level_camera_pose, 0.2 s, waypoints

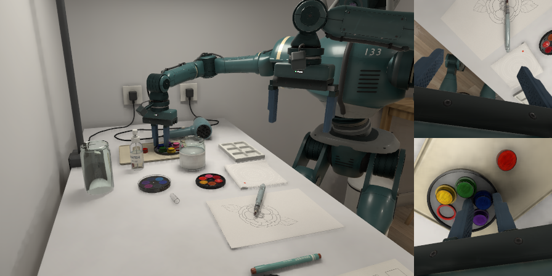R -161 352 991, 0 100 0, -94 0 34, 29. L 197 171 622, 0 100 0, -79 0 62, 110. Base. Camera 379, 0 32 95, 100 0 0
R460588498500600500406500534029 L549543406500600500421500562110 B500500500

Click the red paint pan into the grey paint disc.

R460586498500600500406500534036
